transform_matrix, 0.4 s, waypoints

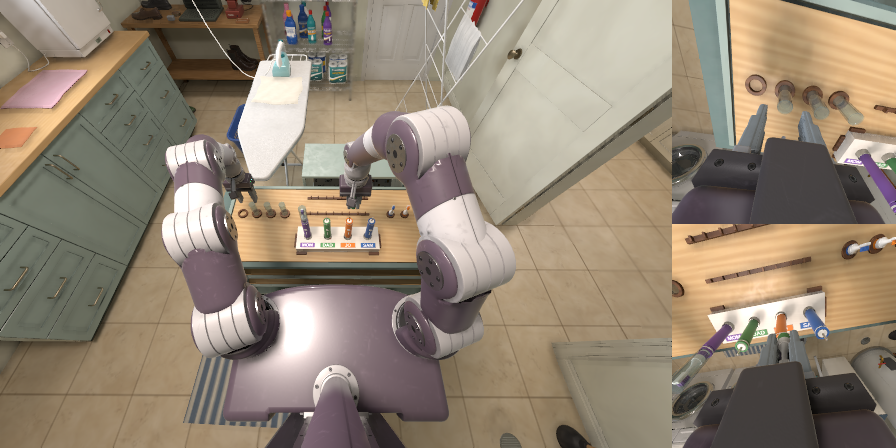R 446 -57 232, 1 -1 -100, 0 -100 1, 18. L 543 354 128, -1 -1 -100, 0 -100 1, 46. Base. Head 0 60. Camera 11 3 858, 49 0 -87, 0 -100 0
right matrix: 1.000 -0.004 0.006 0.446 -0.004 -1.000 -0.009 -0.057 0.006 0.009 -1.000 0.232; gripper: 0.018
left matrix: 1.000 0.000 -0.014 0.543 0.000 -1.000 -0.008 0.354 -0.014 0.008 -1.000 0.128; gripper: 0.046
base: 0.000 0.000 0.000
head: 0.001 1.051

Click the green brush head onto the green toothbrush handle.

right matrix: 1.000 -0.003 0.000 0.420 -0.003 -1.000 -0.001 0.022 0.000 0.001 -1.000 0.241; gripper: 0.010
left matrix: 1.000 0.000 -0.007 0.543 0.000 -1.000 -0.002 0.355 -0.007 0.002 -1.000 0.121
